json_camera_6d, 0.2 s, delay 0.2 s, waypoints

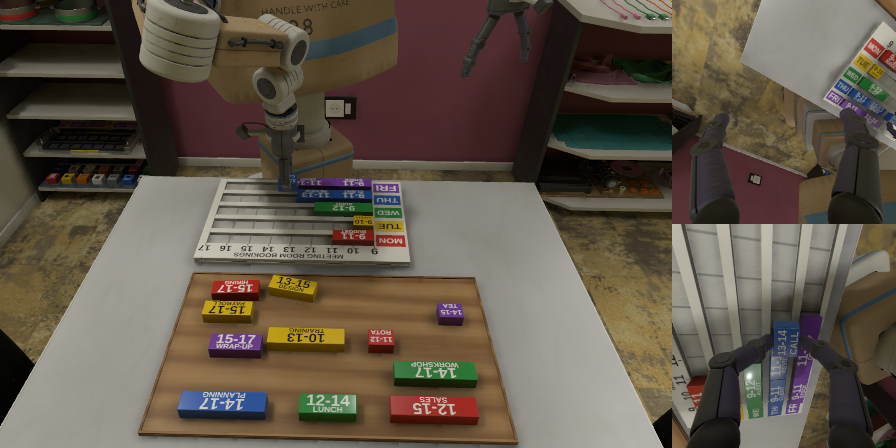R -100 -92 1057, 0 67 75, -1 -75 67, 24, tips 0 -18 146, 0 23 147. L 304 -306 970, -1 78 63, -86 32 -40, 126, tips 0 75 146, 0 -74 147. Base. Camera 661, 0 -78 -63
{"right": {"position": [-0.100, -0.092, 1.057], "rotation": [-1.000, 0.006, -0.009, -0.011, -0.746, 0.666], "gripper": 0.024, "thumb": [0.000, -0.018, 0.146], "index": [0.000, 0.023, 0.147]}, "left": {"position": [0.304, -0.306, 0.970], "rotation": [0.509, 0.545, -0.666, -0.861, 0.317, -0.399], "gripper": 0.126, "thumb": [0.000, 0.075, 0.146], "index": [0.000, -0.074, 0.147]}, "base": [0.000, 0.000, 0.000]}

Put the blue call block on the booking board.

{"right": {"position": [-0.100, -0.093, 1.057], "rotation": [-1.000, 0.007, -0.010, -0.011, -0.746, 0.666], "gripper": 0.010, "thumb": [0.000, -0.001, 0.138], "index": [0.000, -0.004, 0.136]}, "left": {"position": [0.303, -0.306, 0.970], "rotation": [0.509, 0.543, -0.667, -0.860, 0.317, -0.399], "gripper": 0.126, "thumb": [0.000, 0.075, 0.146], "index": [0.000, -0.074, 0.147]}, "base": [0.003, 0.003, -0.037]}
